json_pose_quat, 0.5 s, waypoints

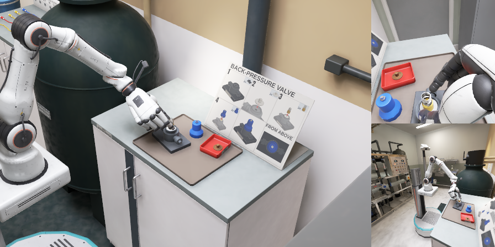R 593 -225 964, 56 -29 -77, -46 -89 0, 23, tips 22 35 177, 22 98 178, 9 62 102, -14 58 93, -30 55 83. Camera -477 -1286 2055, 60 54 -59, 68 -73 2
{"arm": {"position": [0.593, -0.225, 0.964], "rotation": [0.081, 0.915, -0.225, 0.326], "gripper": 0.023, "thumb": [0.022, 0.035, 0.177], "index": [0.022, 0.098, 0.178], "middle": [0.009, 0.062, 0.102], "ring": [-0.014, 0.058, 0.093], "little": [-0.030, 0.055, 0.083]}}

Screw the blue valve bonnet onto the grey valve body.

{"arm": {"position": [0.552, -0.203, 0.986], "gripper": 0.026, "thumb": [0.022, 0.033, 0.177], "index": [0.022, 0.099, 0.178], "middle": [0.009, 0.062, 0.105], "ring": [-0.014, 0.057, 0.094], "little": [-0.030, 0.056, 0.085]}}
